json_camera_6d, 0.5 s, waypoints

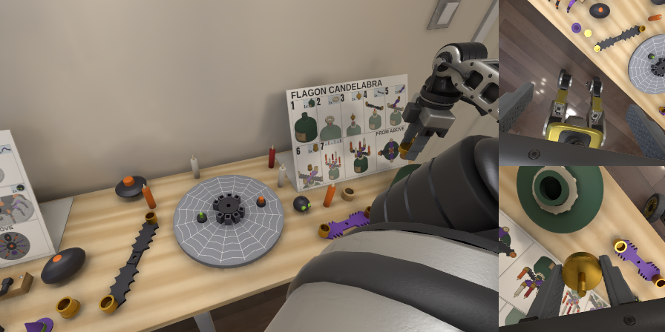R 394 -42 583, 0 75 66, -23 64 -73, 42. L -310 -57 95, 0 75 66, 67 -49 56, 110. Base. Head -48 41. Camera 1318, 0 -75 -66
{"right": {"position": [0.394, -0.042, 0.583], "rotation": [0.973, 0.154, -0.172, -0.231, 0.642, -0.732], "gripper": 0.042}, "left": {"position": [-0.310, -0.057, 0.095], "rotation": [-0.744, -0.440, 0.502, 0.668, -0.491, 0.559], "gripper": 0.110}, "base": [0.000, 0.000, 0.000], "head": [-0.838, 0.719]}

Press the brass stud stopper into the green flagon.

{"right": {"position": [0.480, -0.045, 0.571], "rotation": [0.867, 0.328, -0.375, -0.498, 0.572, -0.652], "gripper": 0.029}, "left": {"position": [-0.310, -0.057, 0.095], "rotation": [-0.744, -0.441, 0.502, 0.668, -0.491, 0.560], "gripper": 0.110}, "base": [0.000, 0.000, 0.000], "head": [-0.837, 0.719]}
